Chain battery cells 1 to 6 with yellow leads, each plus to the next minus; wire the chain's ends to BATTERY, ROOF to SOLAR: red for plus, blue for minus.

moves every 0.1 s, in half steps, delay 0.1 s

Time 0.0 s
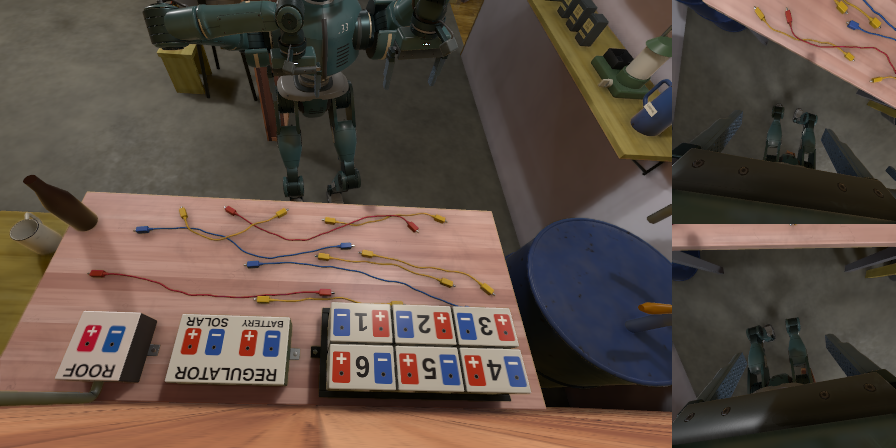C560 R482648437501600500402501480110e406606439 L555622420500600500402500479110e585582487

hold
R500496500 L500496500
R500486500e500486500 L500486500e500486500
R500474500e500472500 L500472500e500472500
R500462500e500460500 L500460500e500460500
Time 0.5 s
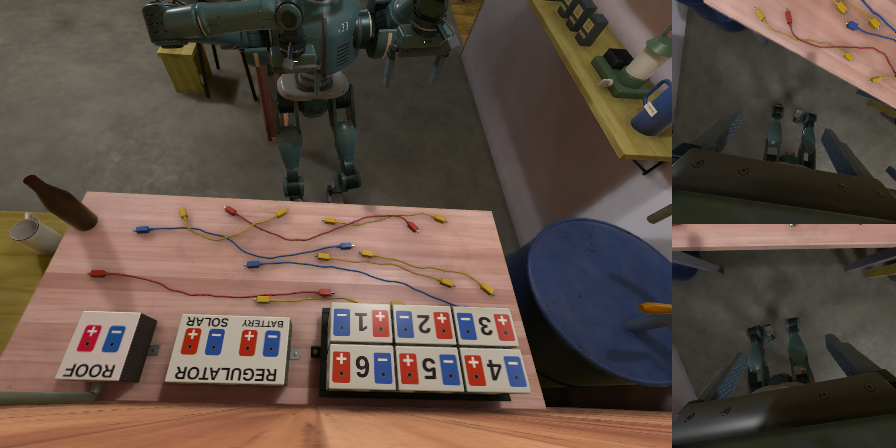C560 R482645437501600500402501480110e406605440 L555620420500600500402500479110e585581487

R500452500e502456500 L500452500e498456500
R500446500e502454500 L500450500e498456500
R500450500e502456500 L500452500e498458500
R500460500e500458500 L500458500e500458500
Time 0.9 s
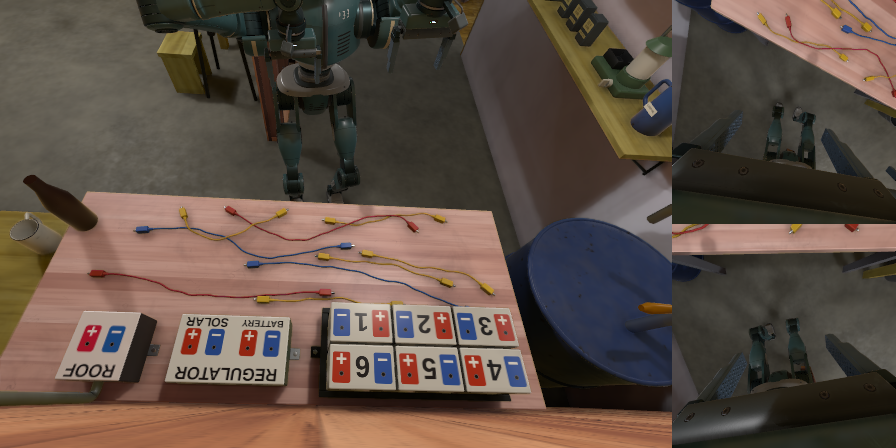C560 R481635437501600500402501480110e407596440 L555610420500600500402500479110e584572487

R500460500e500458500 L500458500e500458500
R500460500e500460500 L500460500e502458500
R500456500e500458500 L500458500e500458500
R500458500e500458500 L500458500e500458500
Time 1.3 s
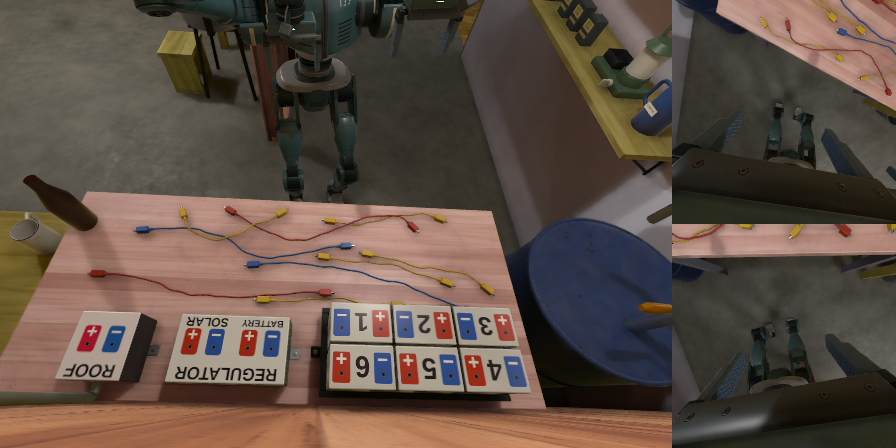C560 R482626437501600500402501480110e407587440 L555601420500600500402500479110e584563487

R500460500e500458500 L500460500e500458500
R500460500e500458500 L500458500e500458500
R500460500e500458500 L500458500e500458500
R500460500e500458500 L500460500e500458500
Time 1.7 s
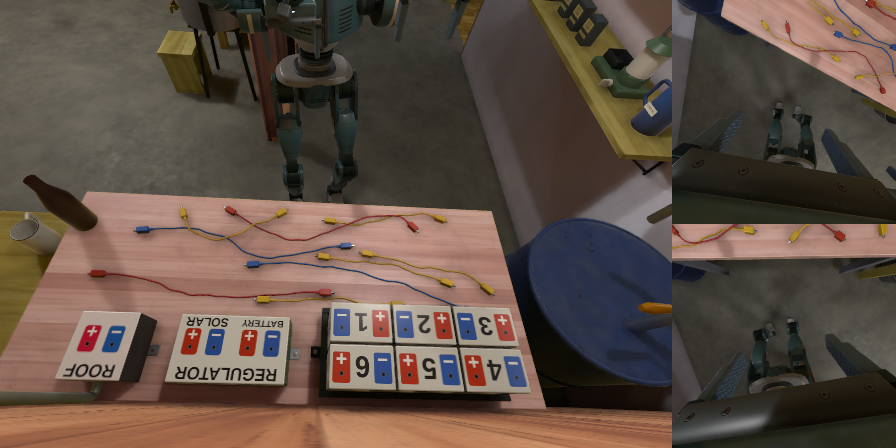C560 R482617437501600500402501480110e407578440 L555592420500600500402500479110e584554487

R500466500e498460500 L500466500e502460500
R500476500e498468498 L500476500e504466501
hold
R500498500
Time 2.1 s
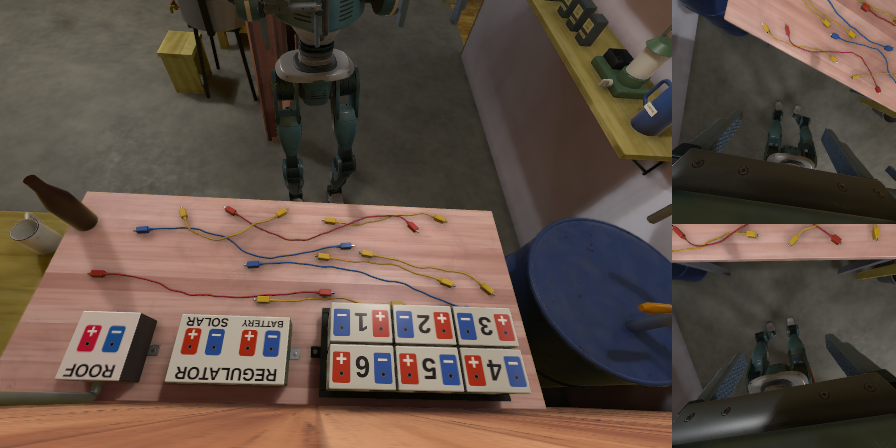C560 R482611437500600500402500480110e406570440 L555585420500600499402500479110e585546487

hold
hold
hold
hold
B502502499
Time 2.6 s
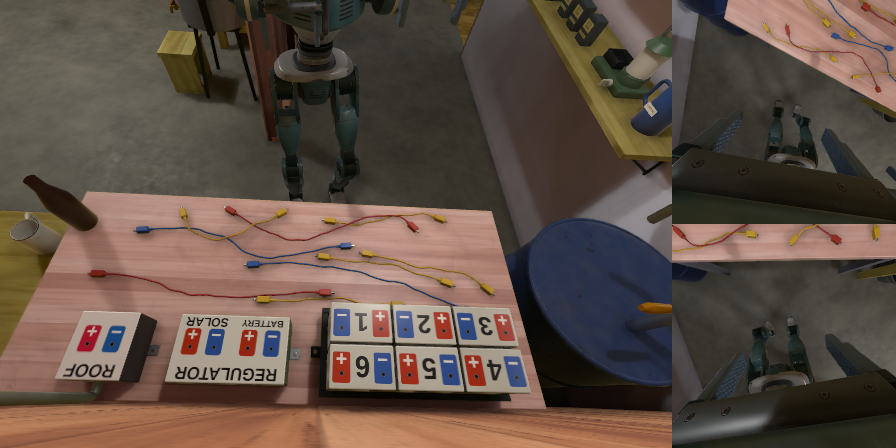C560 R481611437501600500402501480110e406569439 L555586420500600500402500479110e585545487

B507506498
B512510496
B517514495
B521518493
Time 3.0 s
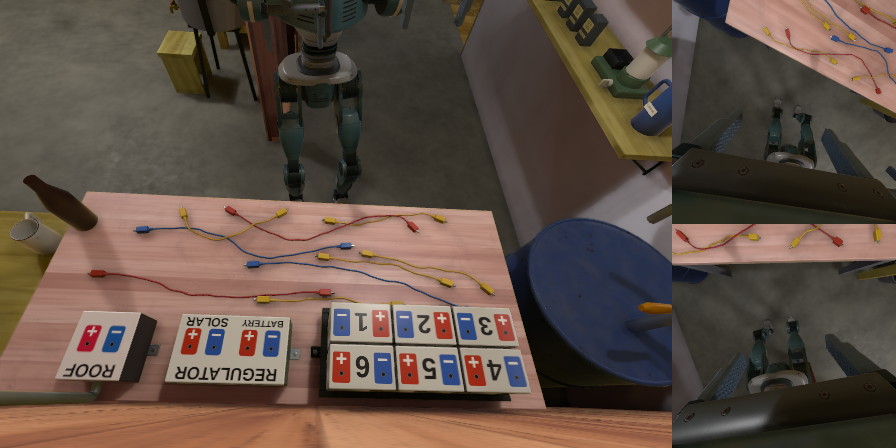C560 R484611434501600500402501481110e409569438 L558585417501600499402500480110e587545485

B525521491
B529524490
B534528489
B537531488
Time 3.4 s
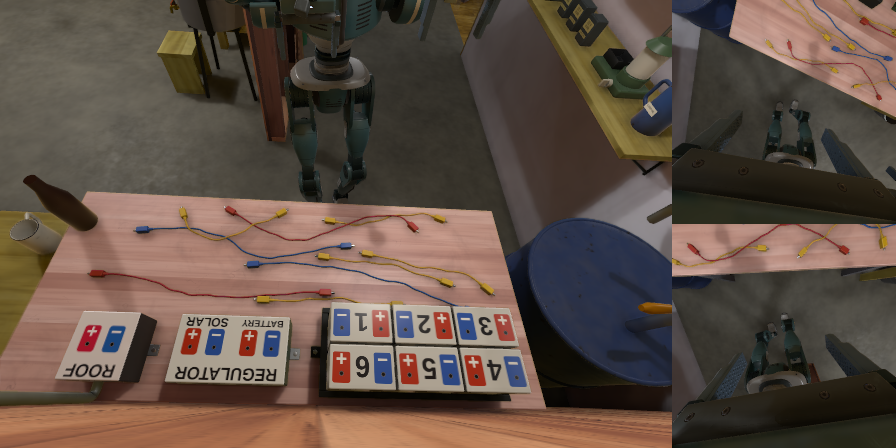C560 R493611426501600500401501483110e417569432 L566585406501600499402500483110e597545474

B540533487
B542534487
B544536486
B545537485
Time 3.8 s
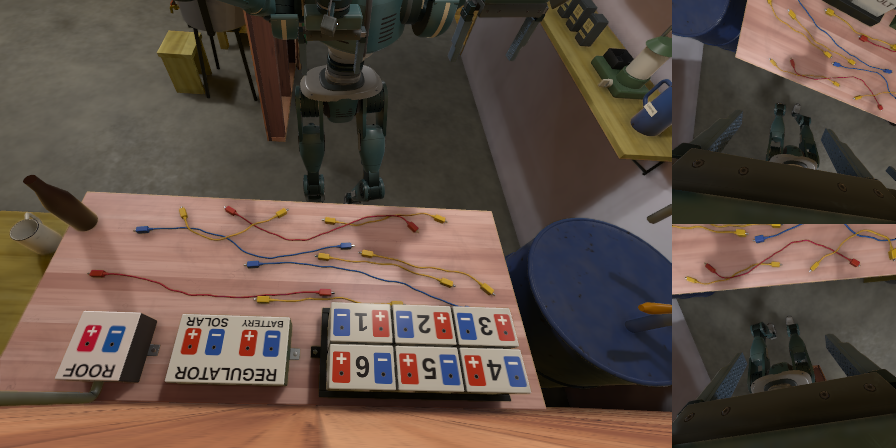C560 R507611411501600500401501487110e430569421 L579585389500600499401500486110e612545456

B546538484
B546539484
B546539485
B546538485
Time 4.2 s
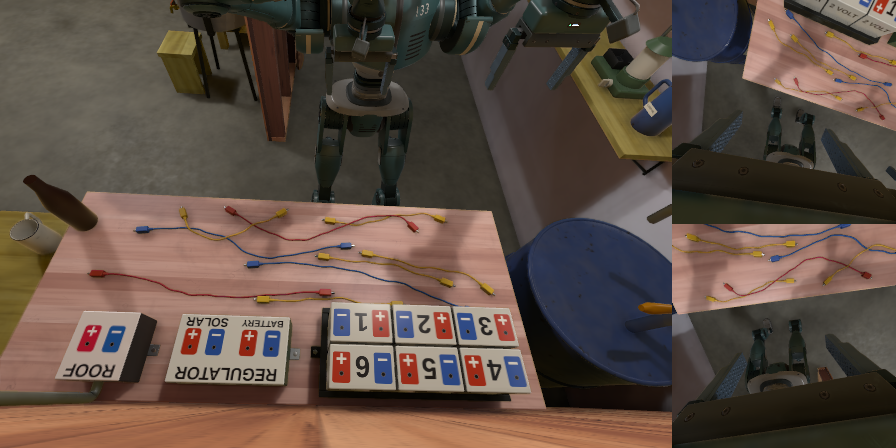C560 R522611394501600500400501492110e445569408 L592585369500600499400500491110e628545435

B545536486
B543535486
B541534487
B538532487
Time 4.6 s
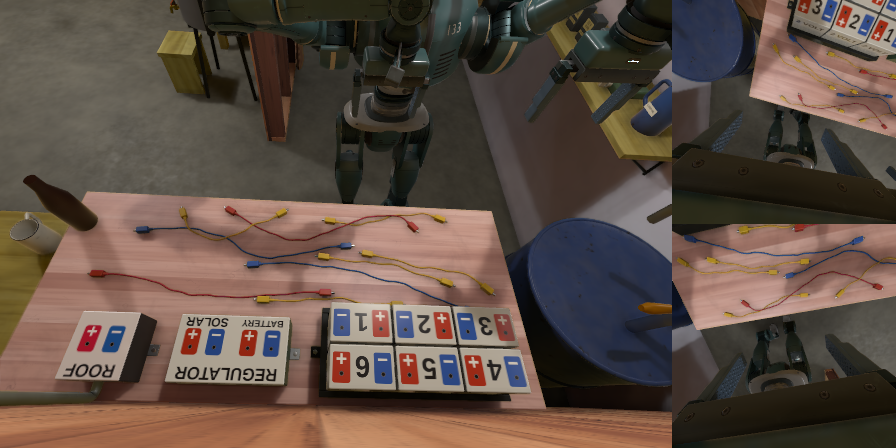C560 R535611377501600500400501496110e460569394 L605586349500600500400500495110e643545413

B535529488
B531526489
B528523491
B523519493
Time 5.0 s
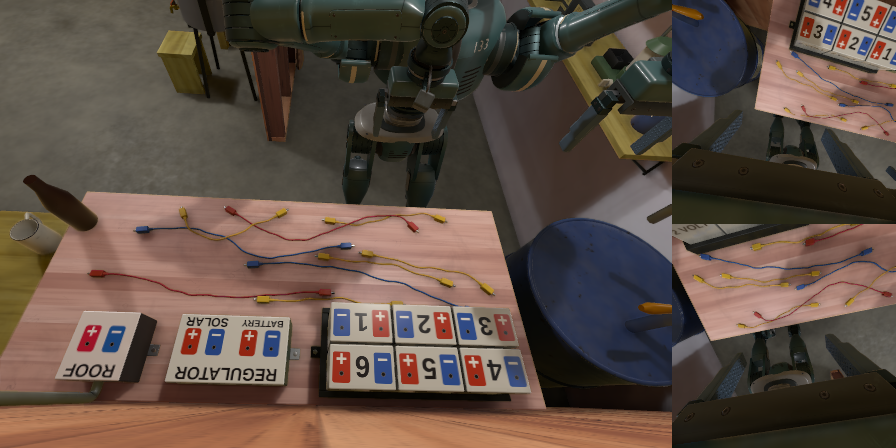C560 R545611364501600500400501500110e470569383 L613586333500600500400500499110e655545395

B519516494
B514512495
B510508497
hold
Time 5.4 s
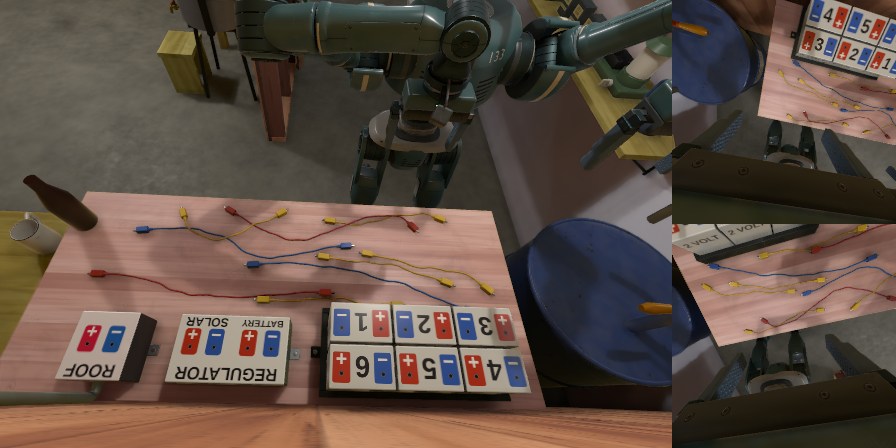C560 R550611357500600500400500501110e476569376 L618586325500600500400500501110e661545385

hold
hold
hold
hold
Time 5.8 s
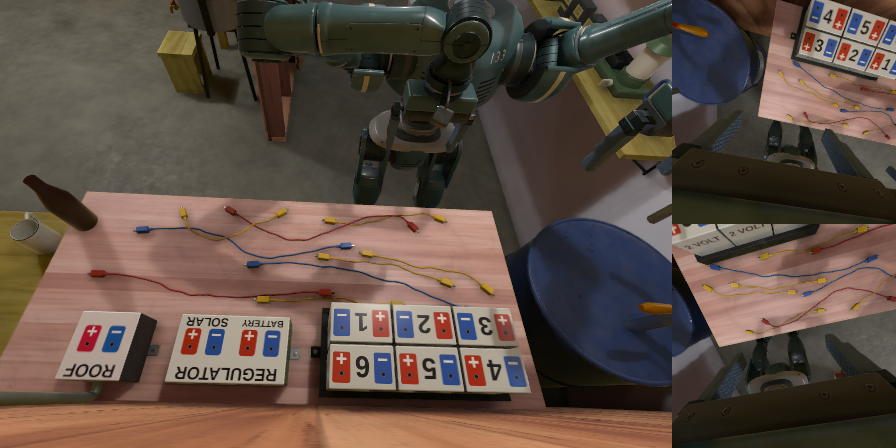C560 R550611357501600500400501501110e477569375 L618585325500600499400500501110e661545384

hold
L498500500
L492504501499498504500
L482510497501496508500
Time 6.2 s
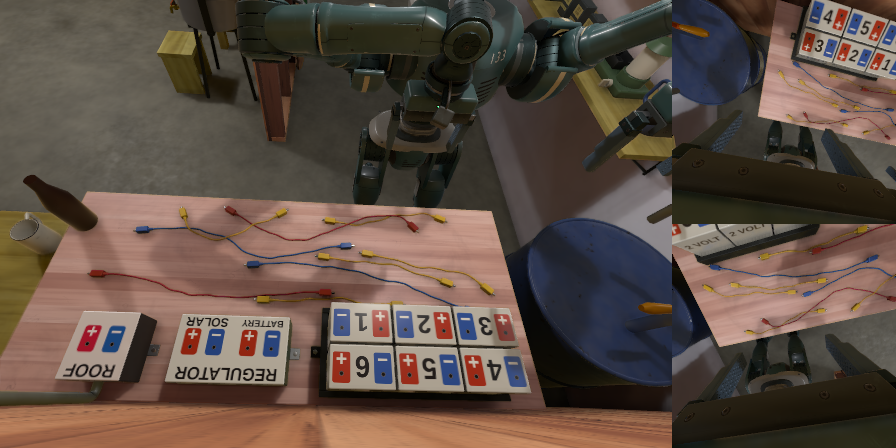C560 R550611357501600500400501501110e477569375 L618586325500600499400500500110e661545384

L472518495501492514500
L460522495503488519500
L448526495504484525500
L438528495505482529500
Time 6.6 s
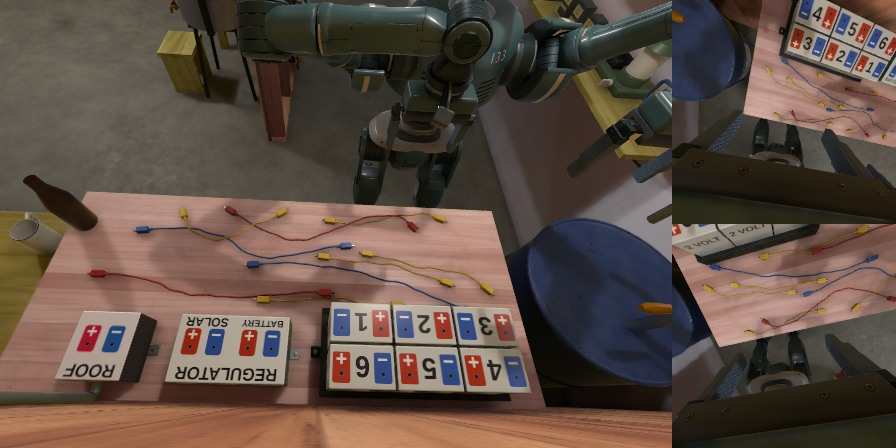C560 R550611357501600500400501501110e477569375 L611589324489599500401489493110e662547382

L429528497508476536500
L421526500513470541500e511518484
L414522501518466544500e509522481
L408516502524460547500e512526478
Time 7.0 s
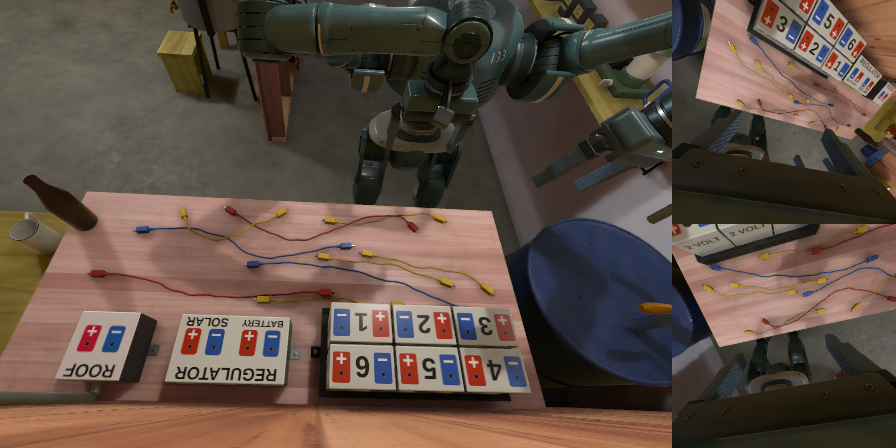C560 R550611357501600500400501501110e477569375 L595595323462593502411464473110e665551379

L406510501531456550500e516532477
L409500500539450554500
L413492496549446556500
L421486490557442555500
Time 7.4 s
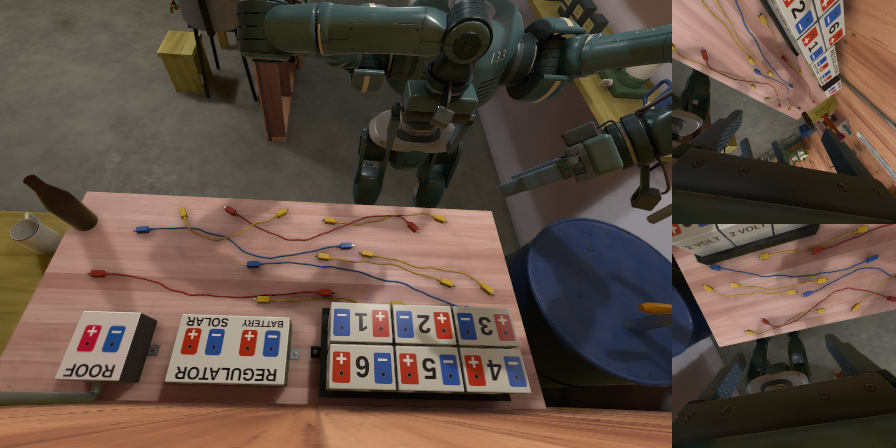C560 R550611357501600500400501501110e477569375 L575597323430571504443448436110e667557374

L432482482565438555500
L446480474573436556500
L461484467579436555500e524552480
L477492457586436552500e524556480
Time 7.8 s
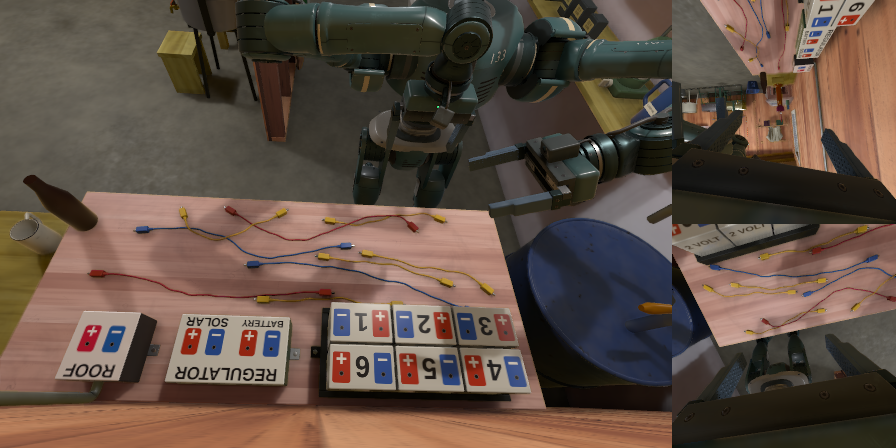C560 R550611357501600500400501501110e477569375 L562593319407537493498477403110e671565369

L493504448592436551500
L508516445597436550500
L522534445597436548500
L534552447597436546500
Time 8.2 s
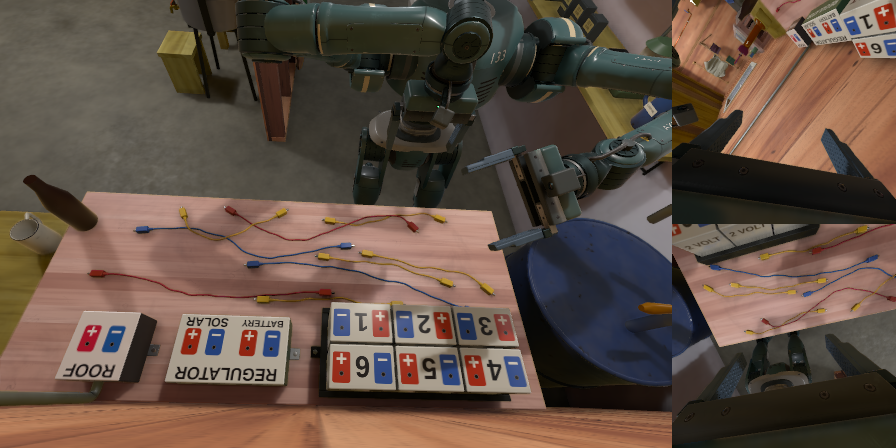C560 R550611357501600500400501501110e477569375 L561595308408515465538549422110e675576366

L545570453598436544500e521552494
L553584467594436542500
L559596480591436537500
L562606495588438532500
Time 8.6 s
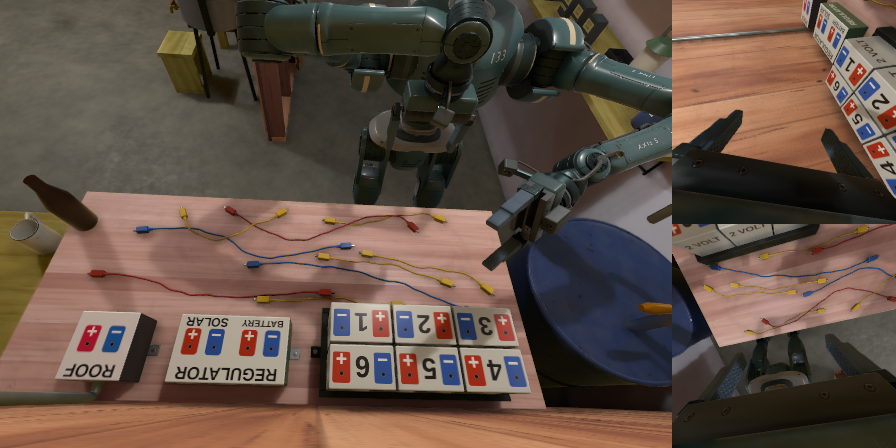C560 R550611357501600500400501501110e477569375 L571610300426523437534594494110e679587364

L565608510582440527500
L564608526575442522500
L564604538570442515500
L560596548563446511500
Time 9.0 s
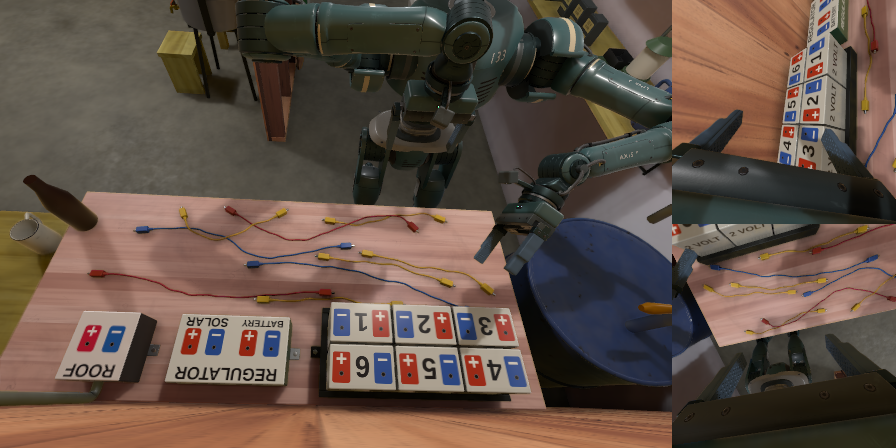C560 R550611357501600500400501501110e477569375 L585633303449550431503582557110e683597365

L557586553558450506500e513530506
L555576557550454503500e509530506
L549564556543458500500e508528503
L543554553537464499500e509524506
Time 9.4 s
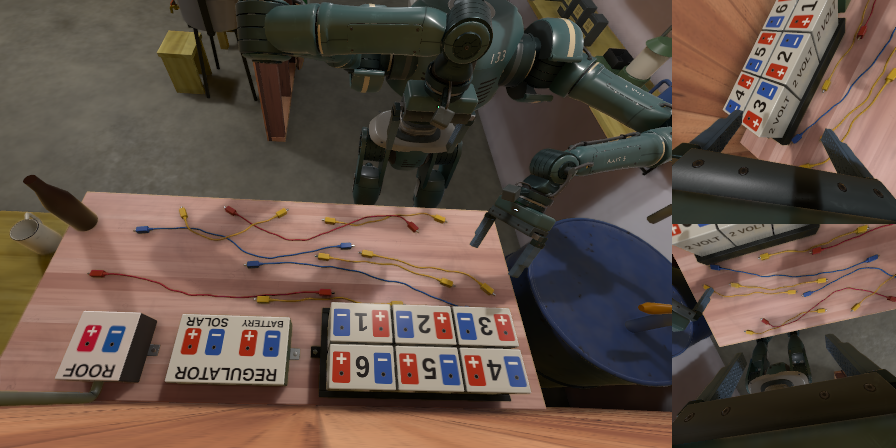C560 R550611357501600500400501501110e477570375 L597651315469575441473553581110e686603366

L538544550531470498500e505516505
L533534543525474496500e507514505
L524524533519480497500
L518518524513486496500
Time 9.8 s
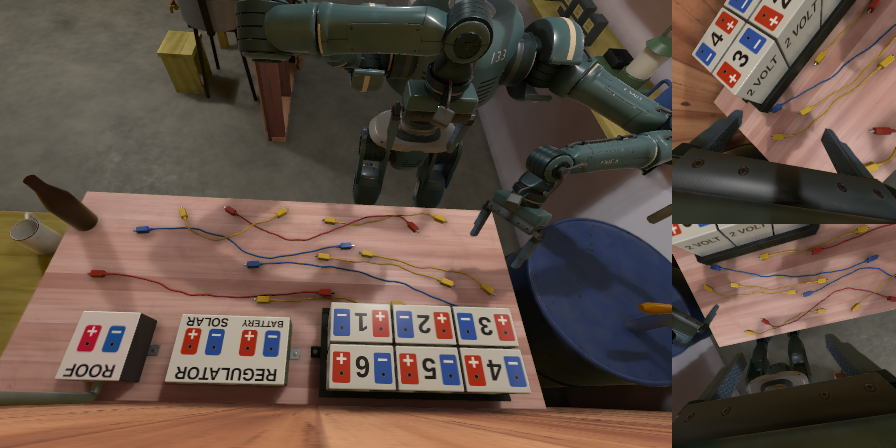C560 R550611357501600500400501501110e477569375 L605660325482586453456536582110e687607368

L510510514507492497500
L503504507
hold
hold
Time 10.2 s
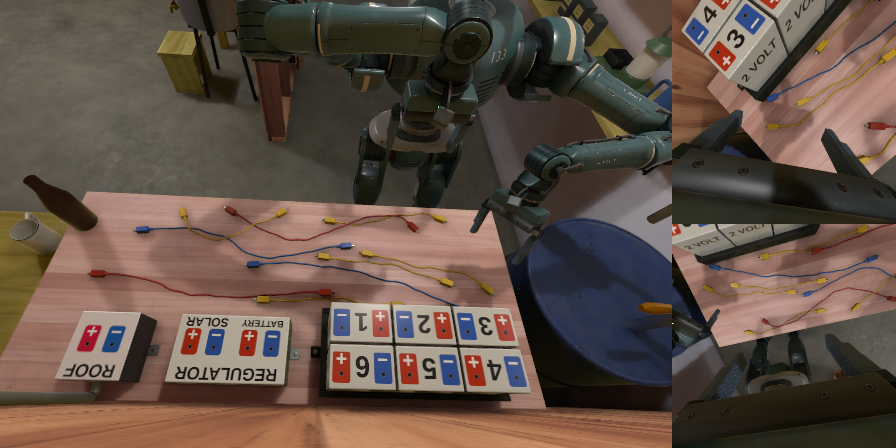C560 R550611357501600500400501501110e477569375 L606661327485588456452533581110e687608368

hold
R502500500
R506502503503502496500
R511504506505506493500
R519506509506510491500
R526506513508514487500e502498502
